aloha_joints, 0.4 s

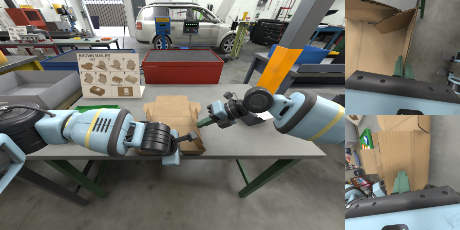R joints 110 50 -78 107 100 -54 45, 543 -114 125, 19 67 -72, 17 -74 -65, 0. L joints 118 22 -100 115 60 -63 9, 469 -31 38, 33 -35 -88, -94 -1 -34, 3. Torso joints 357. Base. Head 0 41. Camera 215 0 466, 75 0 -66, 0 -100 0
[2.064, 0.377, -1.740, 2.009, 1.051, -1.100, 0.150, 0.02, 1.916, 0.874, -1.366, 1.860, 1.750, -0.939, 0.793, 0.00, 0.357, 0.000, 0.000, 0.000, -0.001, 0.721]

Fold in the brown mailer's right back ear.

[2.063, 0.371, -1.743, 1.999, 1.064, -1.098, 0.134, 0.00, 1.916, 0.847, -1.369, 1.860, 1.727, -0.928, 0.823, 0.00, 0.357, 0.000, 0.000, 0.000, -0.001, 0.720]
